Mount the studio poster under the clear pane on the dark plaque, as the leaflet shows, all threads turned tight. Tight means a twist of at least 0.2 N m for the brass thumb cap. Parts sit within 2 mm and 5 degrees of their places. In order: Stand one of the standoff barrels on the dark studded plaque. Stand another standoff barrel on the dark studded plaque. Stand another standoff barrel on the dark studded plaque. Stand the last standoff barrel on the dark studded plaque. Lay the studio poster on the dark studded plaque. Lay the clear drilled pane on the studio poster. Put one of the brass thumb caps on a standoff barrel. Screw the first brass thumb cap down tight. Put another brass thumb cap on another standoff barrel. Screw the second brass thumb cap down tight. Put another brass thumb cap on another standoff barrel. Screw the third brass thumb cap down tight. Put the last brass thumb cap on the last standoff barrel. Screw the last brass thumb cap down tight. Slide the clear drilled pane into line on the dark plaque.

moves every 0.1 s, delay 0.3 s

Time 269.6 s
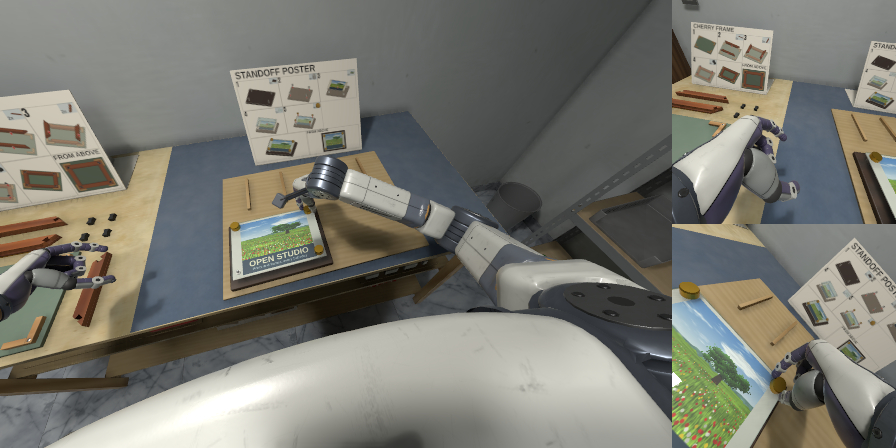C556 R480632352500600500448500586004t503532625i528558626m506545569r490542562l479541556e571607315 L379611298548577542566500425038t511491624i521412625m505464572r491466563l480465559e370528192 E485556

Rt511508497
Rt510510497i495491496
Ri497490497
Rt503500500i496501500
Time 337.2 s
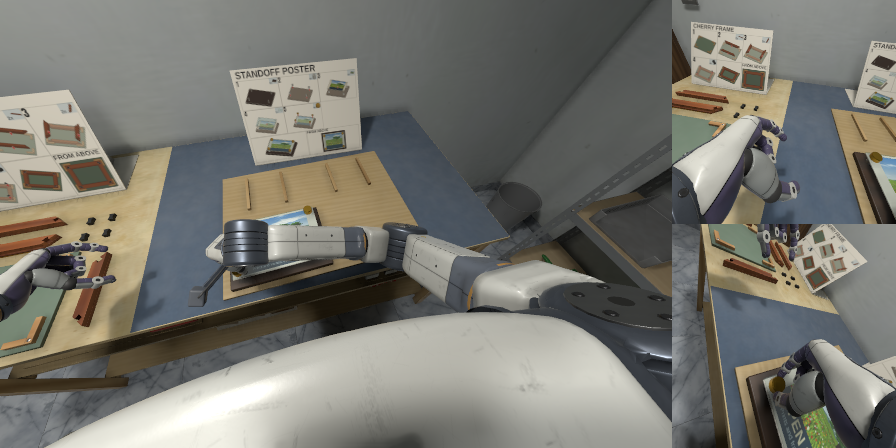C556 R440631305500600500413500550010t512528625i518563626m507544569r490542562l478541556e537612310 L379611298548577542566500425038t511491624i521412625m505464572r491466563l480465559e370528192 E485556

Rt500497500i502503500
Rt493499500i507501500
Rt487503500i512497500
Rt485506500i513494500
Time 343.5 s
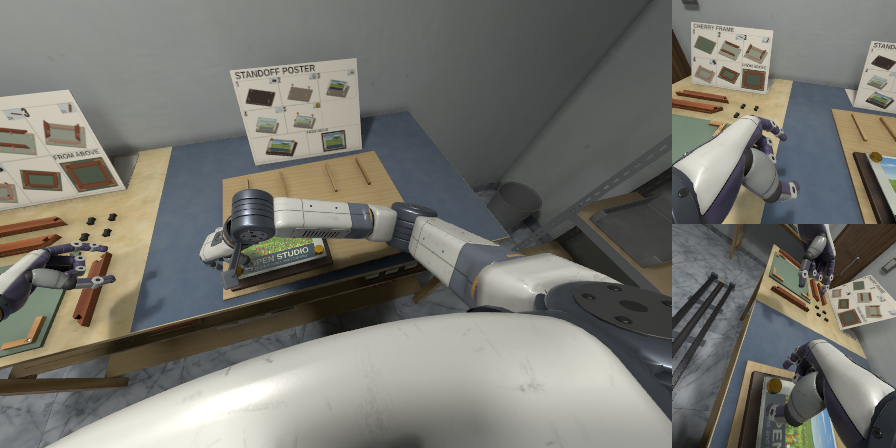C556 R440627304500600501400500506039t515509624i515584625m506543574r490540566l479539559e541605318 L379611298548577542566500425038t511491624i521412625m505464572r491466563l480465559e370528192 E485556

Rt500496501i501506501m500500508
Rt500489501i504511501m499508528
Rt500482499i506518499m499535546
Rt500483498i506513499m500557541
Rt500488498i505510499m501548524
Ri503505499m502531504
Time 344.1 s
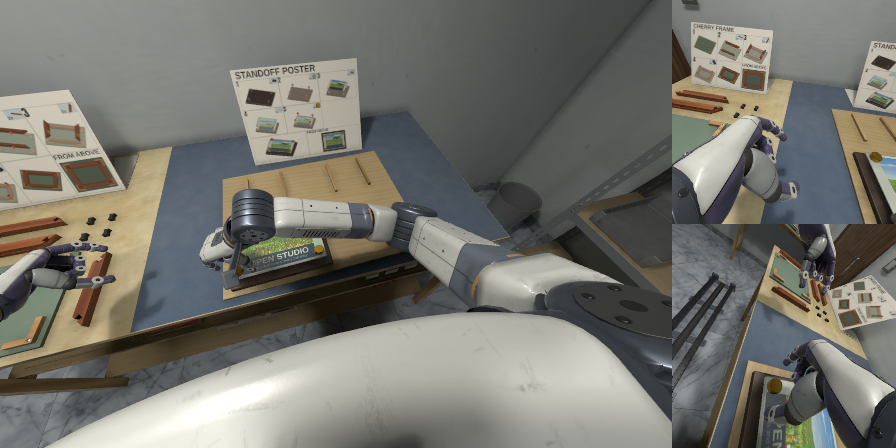C556 R440627303500600500400500505051t515502625i517592626m505545592r490540566l479539559e541605318 L379611298548577542566500425038t511491624i521412625m505464572r491466563l480465559e370528192 E485556

Rm501514500
hold
R500500500500498500500t500509501i500491500m500488500
R500500500500495500500t500512502i500488501m500488500
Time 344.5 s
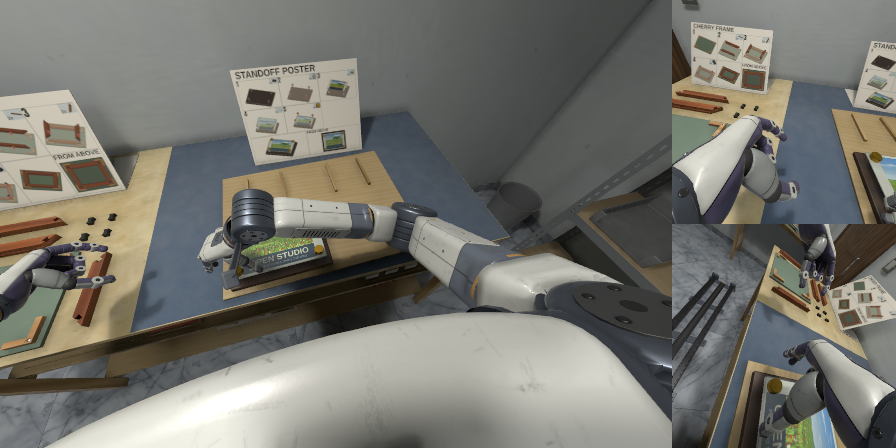C556 R440627303500600500400500505096t515488623i523604625m506600625r490540566l479539559e541605318 L379611298548577542566500425038t511491624i521412625m505464572r491466563l480465559e370528192 E485556

R500500501500491500500t500515501i500489500m500489500
R500500501500487500500t500512500i500490500m500488500
R500500500500484500500t500511500i500490500m500488500
R500500500500482500500t500512500i500489500m500488500
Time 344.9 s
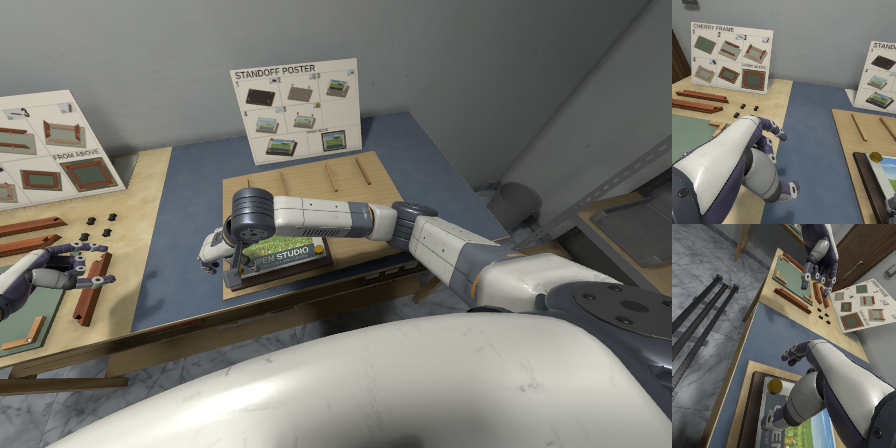C556 R440627303500600500400500501082t515497624i523594626m506593625r490540566l479539559e541605318 L379611298548577542566500425038t511491624i521412625m505464572r491466563l480465559e370528192 E485556

R500500500499481500500t500512500i500490500m500488500
R500500500499481500500t500510500i500490500m500495500
R500500500500481500500t500503500i500495500m500495500
R500501500500482500500t500502500i500496500m500498500
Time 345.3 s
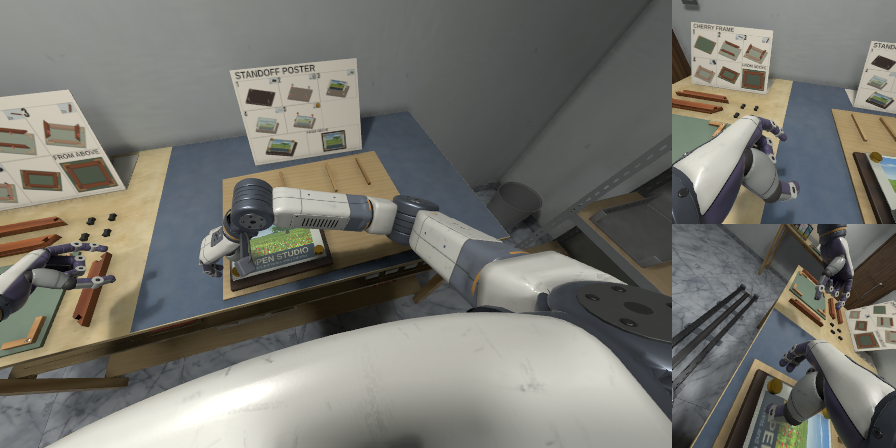C556 R440627303500600501402500479055t515511625i523582626m506581626r490540566l479539559e541602320 L379611298548577542566500425038t511491624i521412625m505464572r491466563l480465559e370528192 E485556

R500501500500482500500t500499500m500499500
R500500500500484500500t500504499i500496499m500497499r500500499
R500500500500487500500t500501500i500499500m500499500r499500500
R500500500500492500500t500506499i500497499m500497499r500500499l500500499
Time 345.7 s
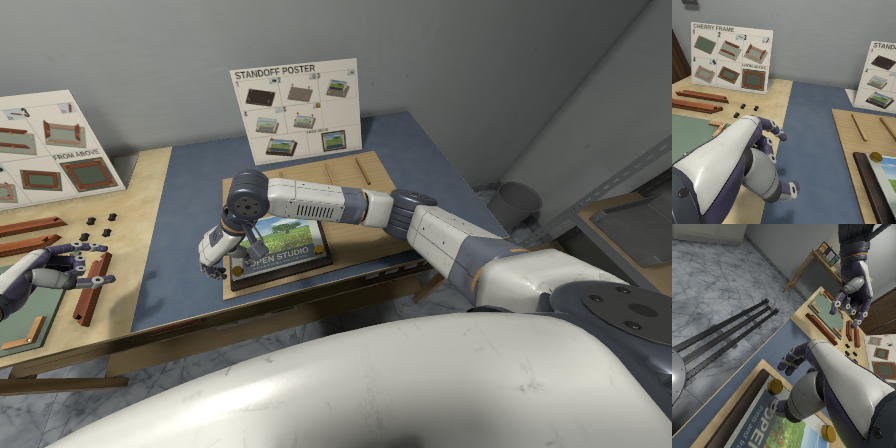C556 R440627303500600500411500455042t515517625i523574626m506574626r490540566l479539559e540599322 L379611298548577542566500425038t511491624i521412625m505464572r491466563l480465559e370528192 E485556

R500500500500495500500t500501500i500501500m500501500r500500501l499500500
hold
R500502500500499500500l500500501
R500505500
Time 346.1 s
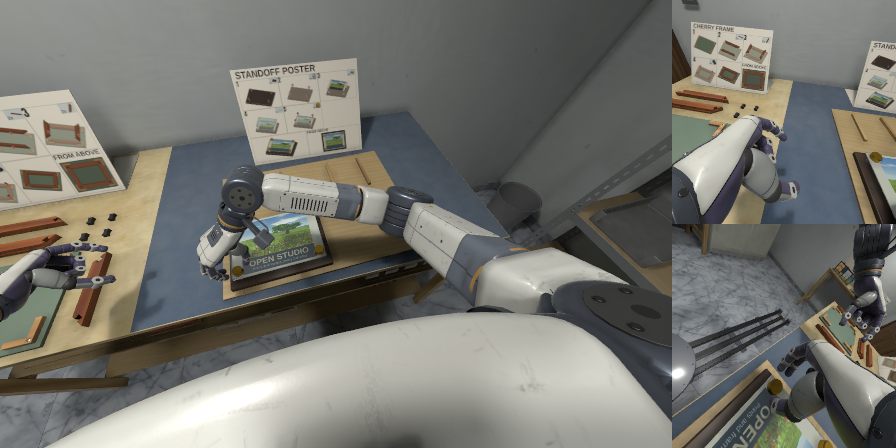C556 R440627304500600500419500441036t515521624i523572625m506572625r490540565l479539559e537598322 L379611298548577542566500425038t511491624i521412625m505464572r491466563l480465559e370528192 E485556

R500509500
R500510500
R500509500
R500506500
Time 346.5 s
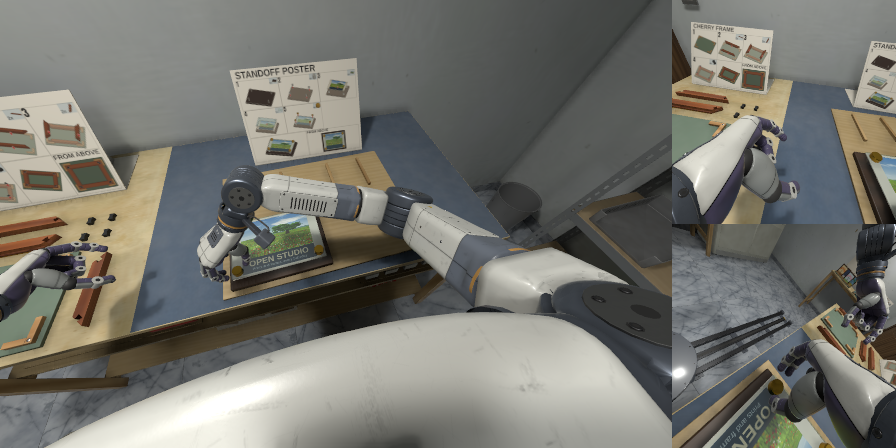C556 R440628303500600500420500440038t515521624i523573625m506573625r490540567l479539560e537598322 L379611298548577542566500425038t511491624i521412625m505464572r491466563l480465559e370528192 E485556

R500504500
hold
R500501500
hold
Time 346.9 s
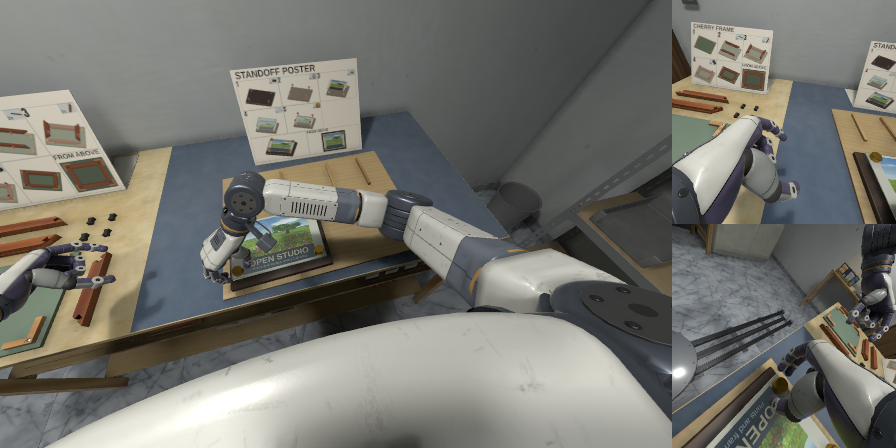C556 R440632303500600500420500440038t515521624i523573625m506573625r490540567l479539560e537599321 L379611298548577542566500425038t511491624i521412625m505464572r491466563l480465559e370528192 E485556

hold
hold
R500501500
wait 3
R500501500t499500500
hold
hold
R500500501t500511500i500489500m500489500
R499500503
Rt500511500i500488500m500488500
Rt500503500i500501500m500498500
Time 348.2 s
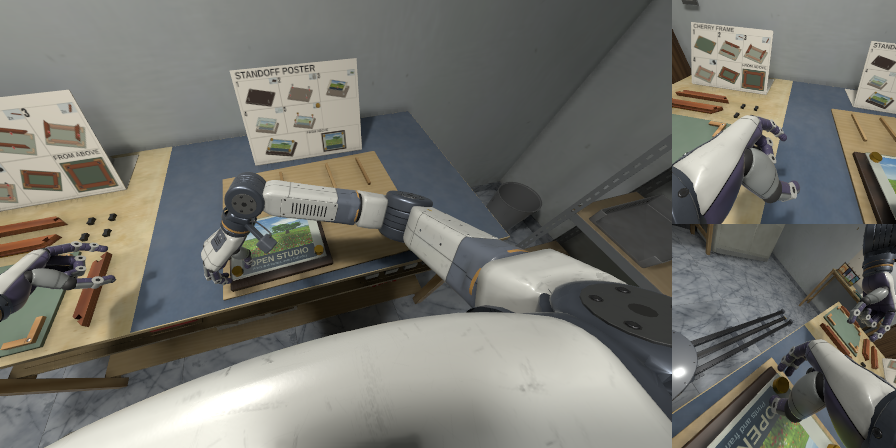C556 R440632303500600500420500440038t515521624i523573625m506573625r490540567l479539560e537600321 L379611298548577542566500425038t511491624i521412625m505464572r491466563l480465559e369528192 E485556

Rt500505498i500498499m500497498r500500499
R500501500500501500500t501517494i499492497m500492496r500500497l500500498
R500501500499506500500t503528489i498485495m499486494l501500497
R500500500499513500500t503529488i498485495m499485494r500500497
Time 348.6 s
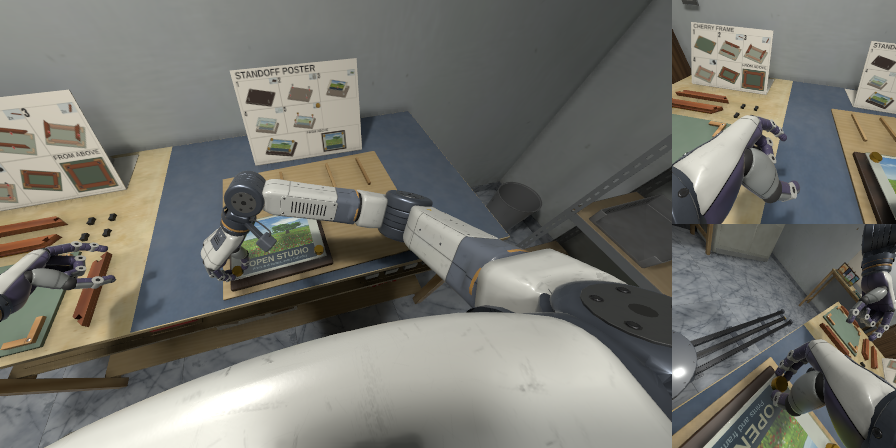C556 R440632304500600500420500440021t515529625i524564626m506564626r490540567l479539560e537599321 L379611298548577542566500425038t511491624i521412625m505464572r491466563l480465559e370528192 E485556

R500500500500517500500t503530488i497485495r500500497l501501497
R499500500501518500500m500485494r500500497
R499500500500518500500i497486495m500485493r500500497l500500498
R499500501500518500500t507530487r500500497l500500498
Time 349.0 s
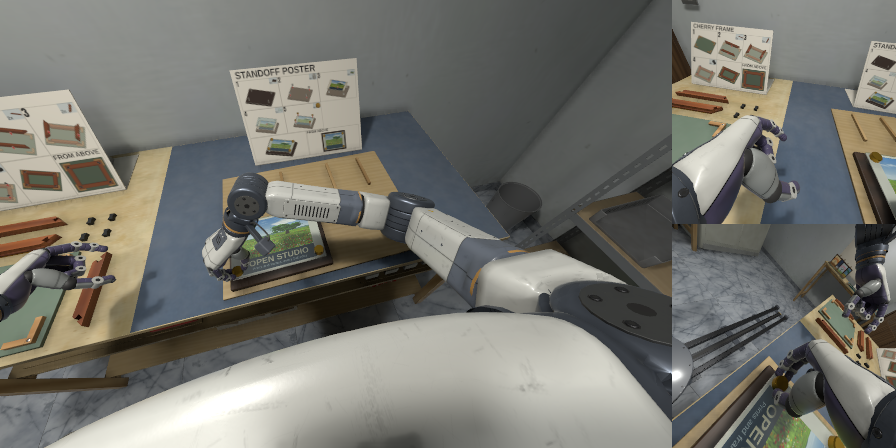C556 R440632304500600499414500449016t514531623i524562625m506563625r490540563l479539557e538600321 L379611298548577542566500425038t511491624i521412625m505464572r491466563l480465559e370528192 E485556

R499500502500518500500
R499500502500517500500t510530487r500501497l500501498
R500499501500511500500
Rt513530488m498483493l500501498
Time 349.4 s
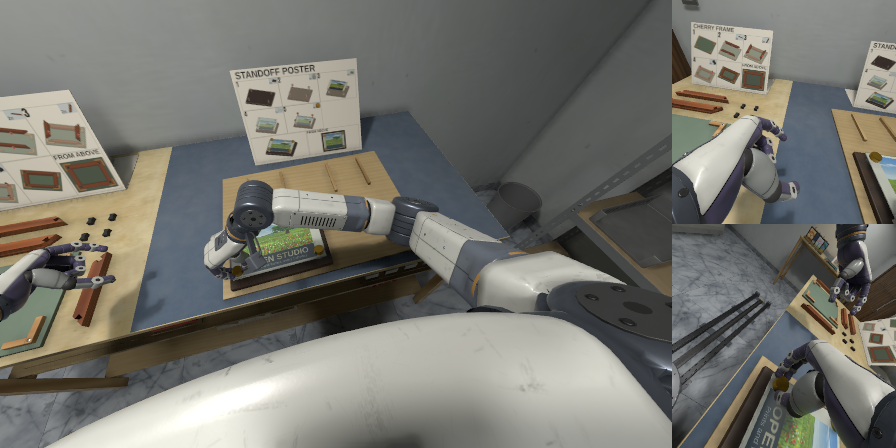C556 R440632304500600500404500471016t510531623i524560625m507564625r490540560l479540554e541603320 L379611298548577542566500425038t511491624i521412625m505464572r491466563l480465559e369528192 E485556

hold
Rt514530487m498482492r499501499
hold
R499500502501502500500t515530487l500501499
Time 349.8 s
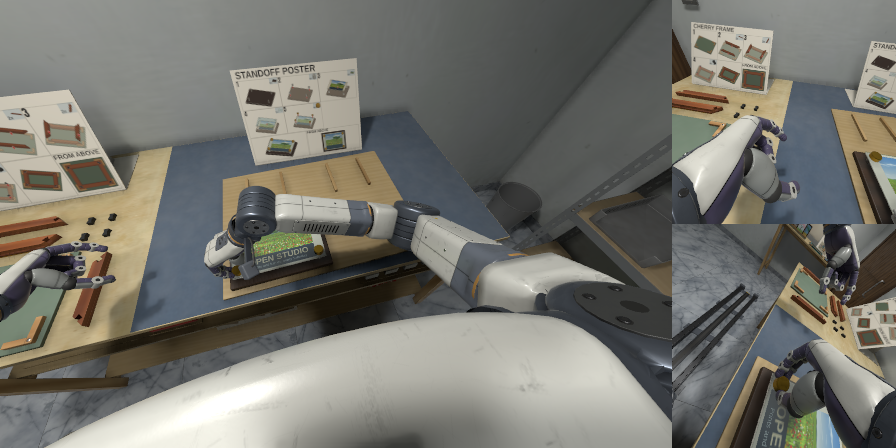C556 R440632304500600499401500483016t509531623i524560625m507565625r490541557l478541552e542604319 L379611299548577542566500425038t511491624i521412625m505464572r491466563l480465559e370528192 E485556

R499500502501504500500t516530487r500502499
R500500501500504499500
R500500501500503499500
hold
Rt507529487
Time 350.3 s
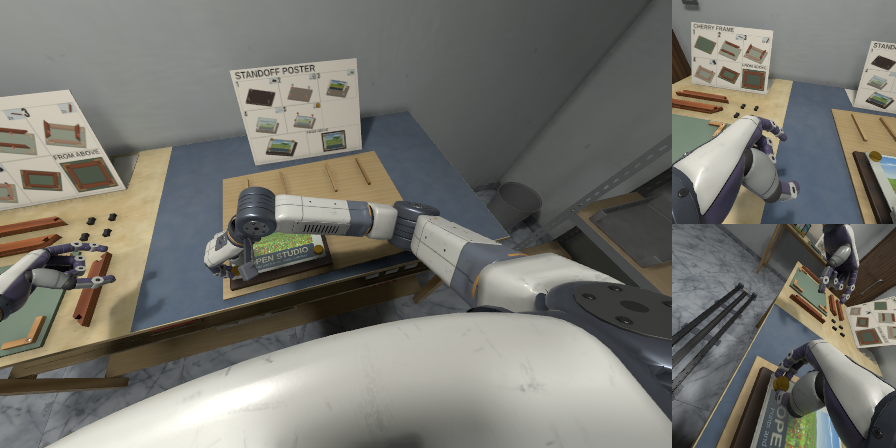C556 R440632304499600500401500485016t510531623i524560625m505564625r490542556l478542551e542605319 L379611298548577542566500425038t511491624i521412625m505464572r491466563l480465559e370528192 E485556

Rt494519491i498489496m500484493
Rt493510496m500492497
Rt493509497
R502498500t493508497i499489496m501494498
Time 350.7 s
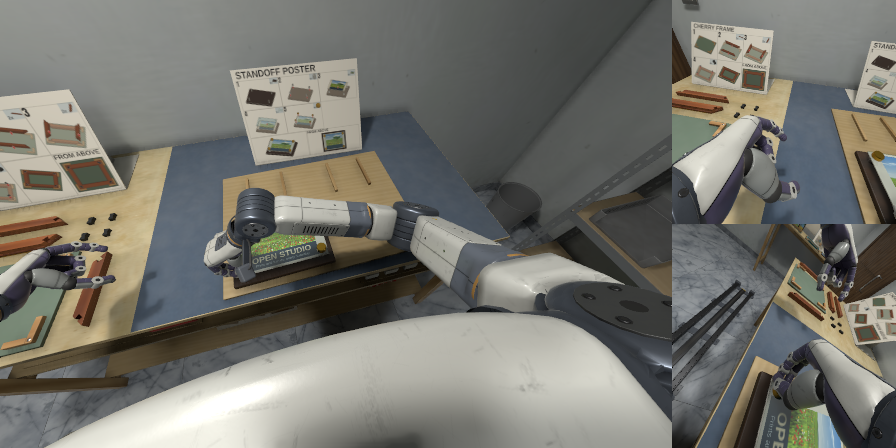C556 R440632304500600500401500487000t526550617i522555623m505554621r490543556l478542551e542605319 L379611299549577542566500425038t511491624i521412625m505464572r491466563l480465559e370528192 E485556

R502497501t493505499i500489497m501494498
R502494501t493501501i500491498m500496499
R501491501t492497502i500493498m500498500
R501488500t492496502i500494498
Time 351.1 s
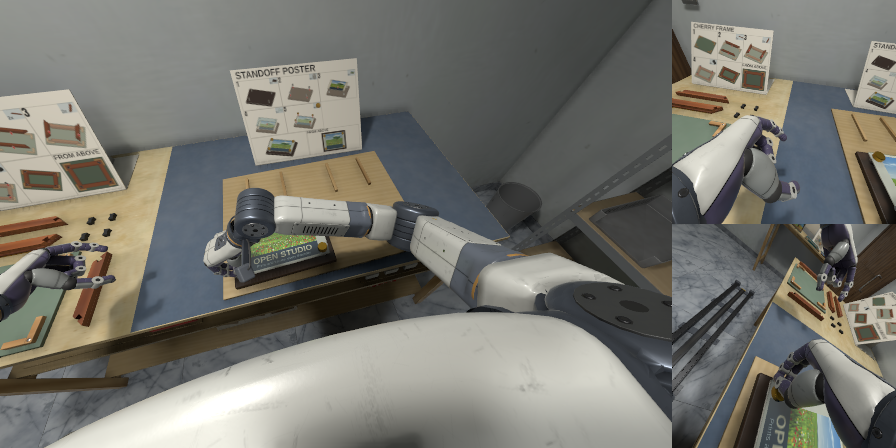C556 R440632304500600500401500488000t525550618i522557624m506553622r490543556l478542551e542605318 L380611299549577542566500425038t511491624i521412625m505464572r491466563l480465559e370528192 E485556

R500487500t491495502i500495499m500501501
R500487501t491494502i500496499r500500501l501499501
R500488501t492493503i500500499m500505502r500499502l501499502
R501491502t492488503i500503500m500506502r500497510l501497509
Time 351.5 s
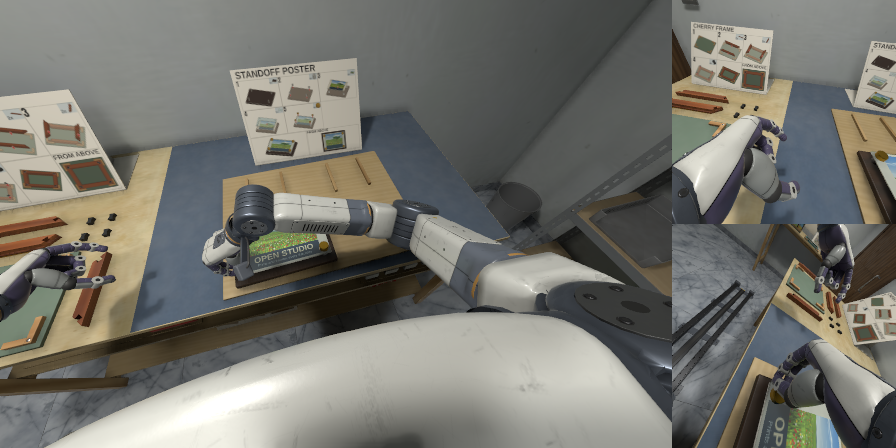C556 R440630304500600500401500488000t524547620i523556625m506552623r490543556l478542551e542604319 L379611298549577542566500425038t511491624i521412625m505464572r491466563l480465559e370528192 E485556

R501494501t493488503
Rt493488503
Rt493491501
R500500500500500500500t494494501
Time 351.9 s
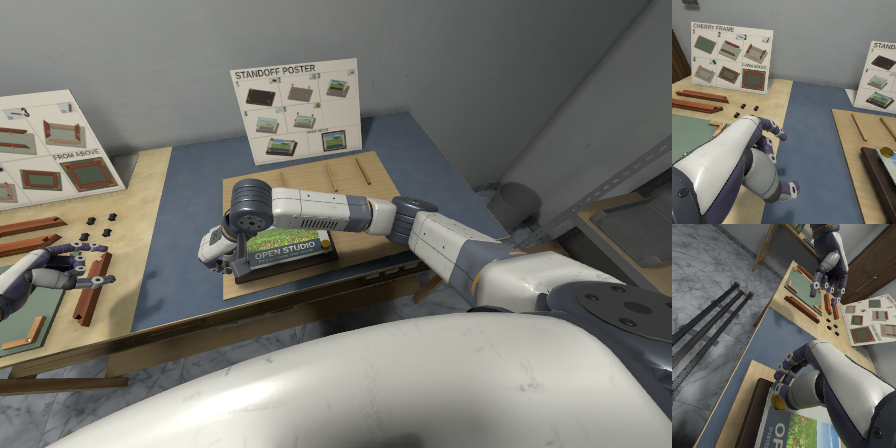C556 R440626304500600500401500488002t518540623i524557625m506557625r490540562l479539556e541602320 L380611298548577542566500425038t511491624i521412625m505464572r491466563l480465559e370528192 E485556

hold
hold
Rt495497500
Rt496498500
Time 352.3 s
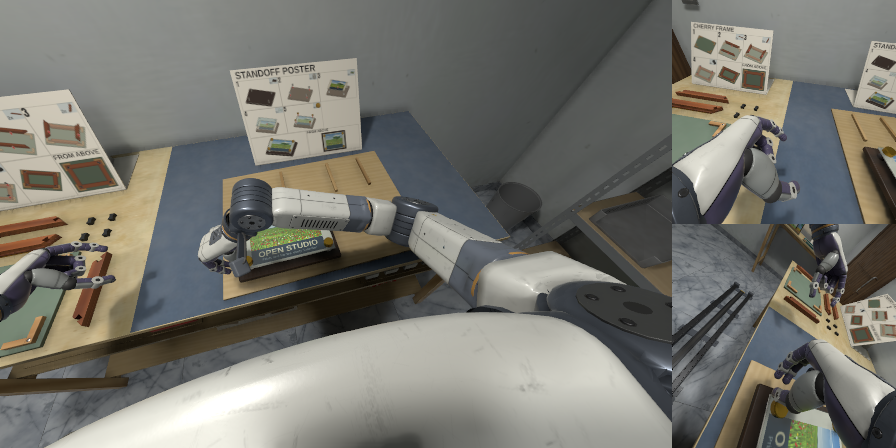C556 R440627304500600500401500488011t515532625i524558625m506559625r490540566l479539560e541603320 L379611298548577542566500425038t511491624i521412625m505464572r491466563l480465559e370528192 E485556

hold
R501497501t496499500
R502495501t496499499
hold
R501496501t497499499
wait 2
